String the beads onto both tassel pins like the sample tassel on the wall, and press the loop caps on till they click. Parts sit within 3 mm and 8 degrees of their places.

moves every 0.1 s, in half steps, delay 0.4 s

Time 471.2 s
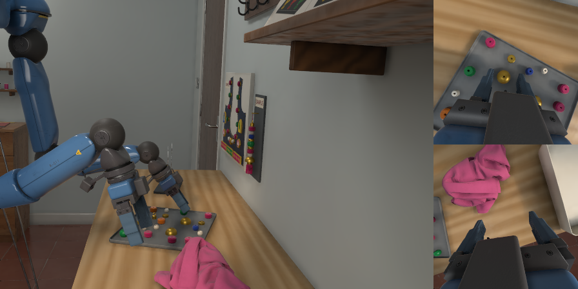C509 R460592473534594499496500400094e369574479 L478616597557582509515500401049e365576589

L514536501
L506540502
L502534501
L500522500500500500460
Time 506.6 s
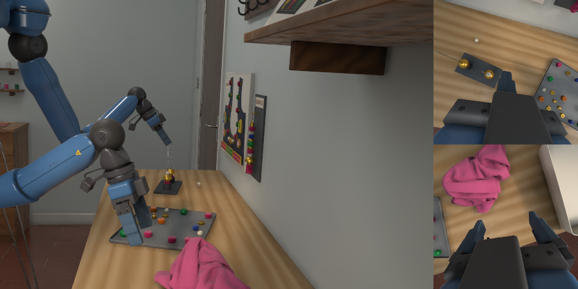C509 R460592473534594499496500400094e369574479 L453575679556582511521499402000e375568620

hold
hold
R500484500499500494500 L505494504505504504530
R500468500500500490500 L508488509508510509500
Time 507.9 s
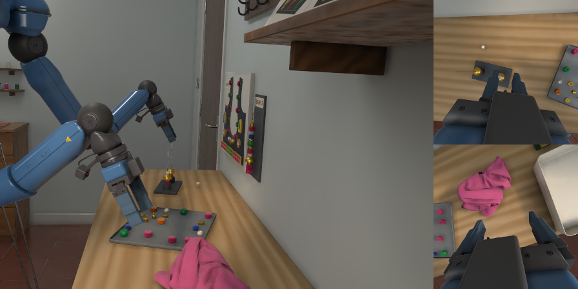C509 R460578473549587498496500400094e368575479 L459571686542589518494522403030e386561627

R498460499500500487500 L518494522522524520500
R500460500500500487500 L517496524522522520500
R500460500500500487500 L515496523521522519500
R500460500500500487500 L516498521521524519500
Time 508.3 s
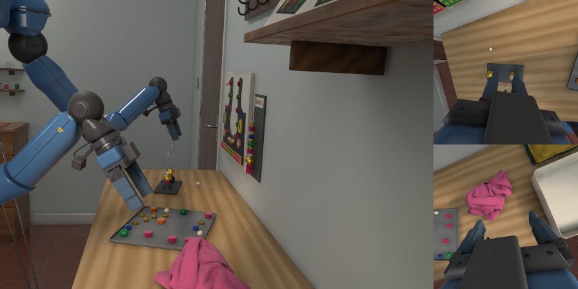C509 R460570473556583498496500400094e367575479 L462569690533591524476533409030e393556629

R500460500500500487500 L517498524522524520500
R500462500499500489500 L515498523522524520500
R500468500499500489500 L515498523521522519500
R500482500 L515500523521522519500
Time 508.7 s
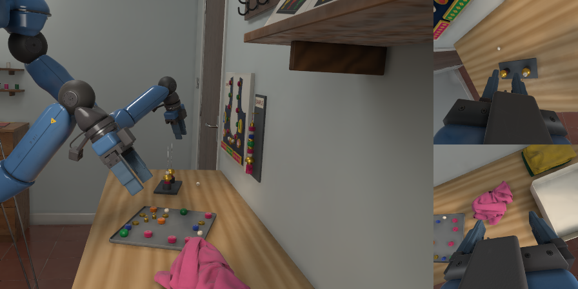C509 R460561473564577498496500400094e368575479 L466569695524591534454541421030e398552630

L517500524522524520500
R500498500 L517500524522524520500
L515500523521524519500
L515500523521522519500
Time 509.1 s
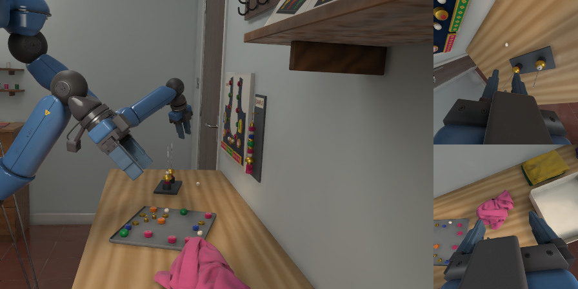C509 R460554473570571497496500400094e368575479 L469569700517588545435544438030e402549629

L517502524522522520500
L517502524522524520500
L514502524521524519500
L514502524521524519500
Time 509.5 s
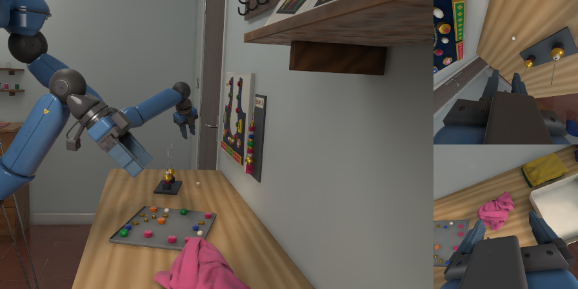C509 R460554473570571497496500400094e369574479 L473569706512581557417540461030e404547629

L517502524521524519500
L517502524522524520500
L517502524523522519500
L514502524521522519500
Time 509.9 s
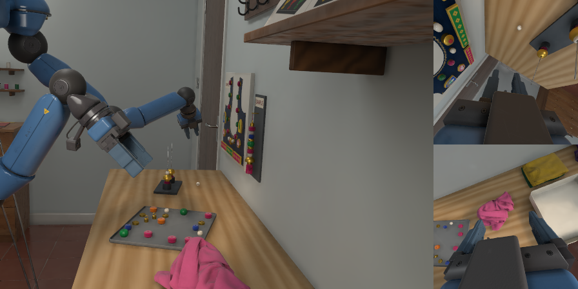C509 R460554473570571497496500400094e369574479 L476569711511574566407532480030e406546628

L514500524521524519500
L514500524521524519500
L514502521519520518500
L512500517516516513500
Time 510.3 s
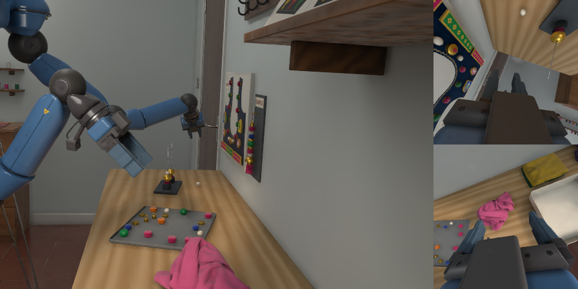C509 R460554473570571497496500400094e369574479 L480570716513564576402519501030e407545628

L507500511509512508500
L503500505505506504500
hold
hold
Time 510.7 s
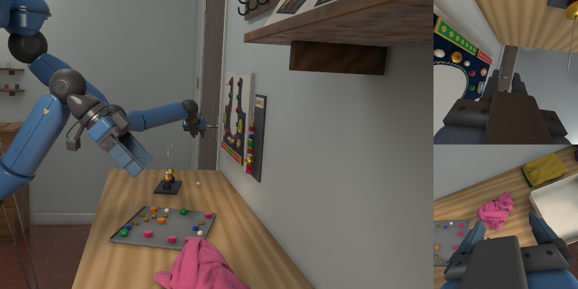C509 R460554473570571497496500400094e369574479 L483570721518555582402503519030e407545629

hold
R500502500 L498502499
R500510500e500512500 L498512499e500510500
R498522499e500524500 L500522500e502524501
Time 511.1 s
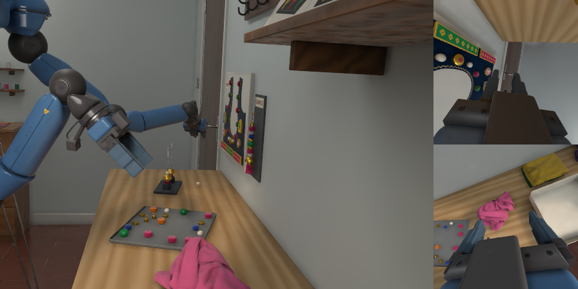C509 R460554473570571497496500400094e369574479 L484571722520553583403500523030e407545629

R498534499e500536500 L500534500e502534501
R500544500e494542501 L500542500e500538500
R500550500e492542501 L500550500e500540500
R500544500e494542501 L500546500e500540500
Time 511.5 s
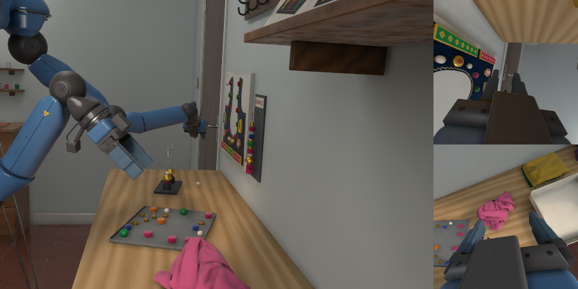C509 R460558473570571497496500400094e368577479 L484574722520553583403500523030e407547629

R500540500e500540500 L500538500e500538500
R500538500e500540500 L500536500e500538500
R498540499e497540500 L500538500e500538500
R498538499e500540500 L500538500e500538500
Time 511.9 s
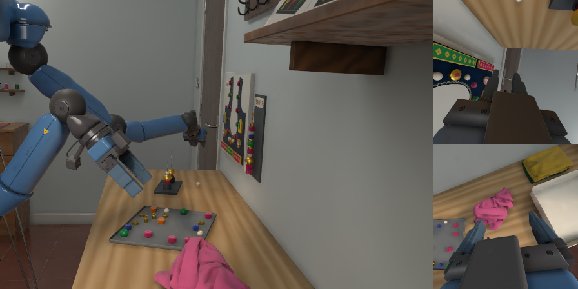C509 R460568473570571497496500400094e367586479 L484585722520553583403500523030e407556629

R500538500e500540500 L498538499e500540500
R500536500e503538500 L498536499e500538500
R500536500e500538500 L500536500e502538501
R500536500e500538500 L500536500e502536501
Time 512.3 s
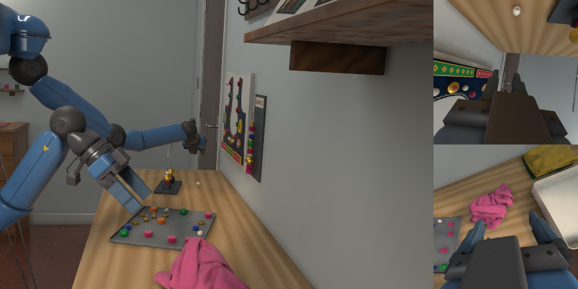C509 R460576473570571497496500400094e367595479 L484592722520553583403500523030e407565629

R500536500e500538500 L499538502e502538501
R500536500e503538500 L499536502e500538500
R500536500e500540500 L500536500e500538500
R500536500e500538500 L500534500e500538500
